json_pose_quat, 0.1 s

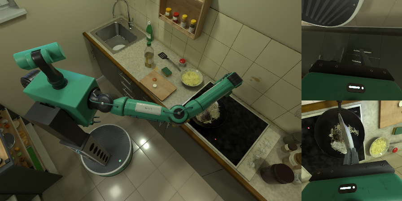R 400 -857 1188, 12 19 -97, 51 83 23, 3. L 230 153 449, 52 -61 -60, 75 66 -2, 51. Base. Camera -287 -622 2084, 49 15 -86, 30 -95 0
{"right": {"position": [0.400, -0.857, 1.188], "rotation": [0.034, 0.273, 0.955, 0.109], "gripper": 0.003}, "left": {"position": [0.230, 0.153, 0.449], "rotation": [0.405, 0.363, 0.816, -0.195], "gripper": 0.051}, "base": [0.000, 0.000, 0.000]}

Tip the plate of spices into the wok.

{"right": {"position": [0.418, -0.828, 1.195], "rotation": [0.011, 0.275, 0.960, 0.041], "gripper": 0.000}}
